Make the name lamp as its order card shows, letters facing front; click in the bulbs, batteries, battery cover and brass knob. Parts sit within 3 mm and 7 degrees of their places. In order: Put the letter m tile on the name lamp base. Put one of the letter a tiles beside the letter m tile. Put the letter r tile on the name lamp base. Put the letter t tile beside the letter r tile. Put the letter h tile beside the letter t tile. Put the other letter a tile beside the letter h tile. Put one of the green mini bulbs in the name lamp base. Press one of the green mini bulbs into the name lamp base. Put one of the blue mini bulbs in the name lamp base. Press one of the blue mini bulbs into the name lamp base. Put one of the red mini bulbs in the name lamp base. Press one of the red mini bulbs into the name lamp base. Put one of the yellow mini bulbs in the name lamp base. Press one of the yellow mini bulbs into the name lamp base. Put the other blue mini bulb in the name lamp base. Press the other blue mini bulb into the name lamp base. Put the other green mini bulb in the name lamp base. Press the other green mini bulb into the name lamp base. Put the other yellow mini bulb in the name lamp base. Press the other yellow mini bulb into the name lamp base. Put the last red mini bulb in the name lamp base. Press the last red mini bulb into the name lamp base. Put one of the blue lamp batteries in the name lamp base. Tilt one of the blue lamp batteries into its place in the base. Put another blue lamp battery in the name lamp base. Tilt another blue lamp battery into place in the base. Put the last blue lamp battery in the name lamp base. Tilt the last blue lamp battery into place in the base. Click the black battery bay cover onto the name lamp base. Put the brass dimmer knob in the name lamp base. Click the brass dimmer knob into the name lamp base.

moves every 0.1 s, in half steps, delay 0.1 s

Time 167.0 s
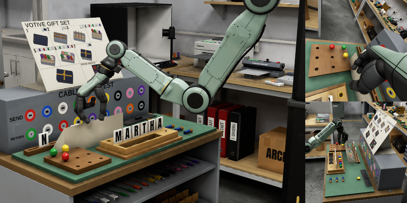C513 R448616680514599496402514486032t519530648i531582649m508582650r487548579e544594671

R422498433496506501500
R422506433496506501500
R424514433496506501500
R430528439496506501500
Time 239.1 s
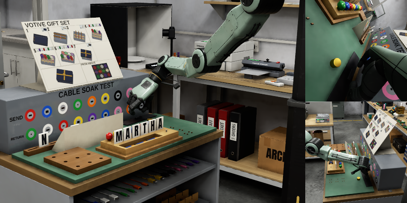C513 R487641790470592524438500422031t521522630i521591632m508553590r486548580e557569728

R498528499
R500530500
R499524502
R500514500
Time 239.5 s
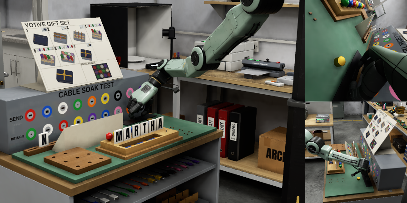C513 R486646790470592524438500422031t521522630i521591632m508553590r486548580e556567729

hold
hold
Rt501503499i501496499
Rt501505499i501495499
hold
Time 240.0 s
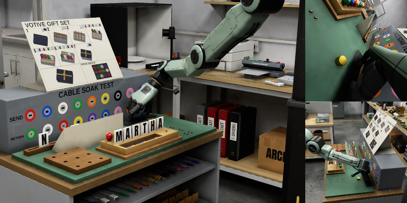C513 R486647790469592524438500422030t522522630i522591631m508553590r486548580e556566730

Ri500496500
Rt499496500i500495500
Ri500495500
Ri501495500
